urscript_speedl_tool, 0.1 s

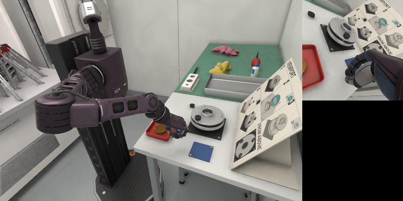R 47 499 511, 0 100 1, 99 0 12, 18, tips 13 25 104, 20 56 105, 5 56 105, -8 34 48, -18 34 43. Base. Camera 1432, -6 54 84, 99 10 0

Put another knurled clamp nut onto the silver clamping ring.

speedl(in_tool([0.065, 0.169, -0.087, 0.02, -0.06, 0.02]), a=5)
rq_move(244)
set_thumb([0.000, 0.000, 0.000])
set_index([0.000, 0.000, 0.000])
set_middle([0.000, 0.000, 0.000])
set_ring([0.000, 0.000, 0.000])
set_little([0.000, 0.000, 0.000])
set_base([0.000, 0.000, 0.00])
